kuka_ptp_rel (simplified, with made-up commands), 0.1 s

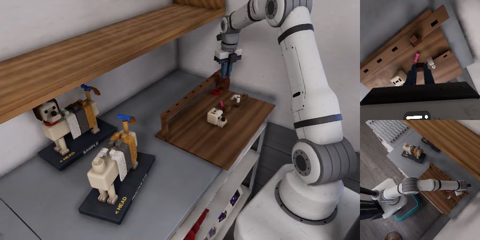R joints 31 37 81 1 61 -12, 591 -321 162, 2 0 -100, -34 -94 -1, 16. Torso joints 484. Base. Camera -21 564 699, 58 -56 -60, -71 -71 -2

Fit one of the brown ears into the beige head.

PTP_REL {A1 -0.80, A2 -1.52, A3 2.75, A4 0.33, A5 -1.07, A6 4.53}
GRIP(7.2)
